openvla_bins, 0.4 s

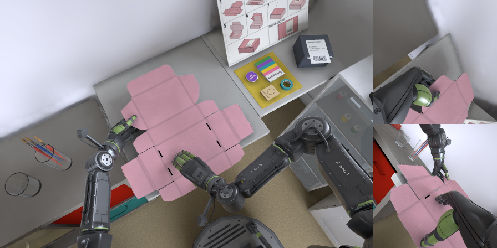R 5 168 889, -15 8 99, -77 -63 -7, 96, tips 15 -12 123, 21 106 124, 4 105 125, -13 107 122, -28 104 102. L -194 -22 915, 65 -66 37, 50 1 -87, 0, tips 16 -41 123, 21 -57 125, 4 -51 123, -12 -51 122, -28 -53 109. Base. Camera 903, -2 -38 -92

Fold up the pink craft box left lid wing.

128 128 122 126 128 135 225 128 129 128 128 128 128 128 128 128 128 128 128 128 128 128 128 128 128 128 128 128 0 128 128 128 128 128 128 128 128 128 128 128 128 128 128 128 128 128 128
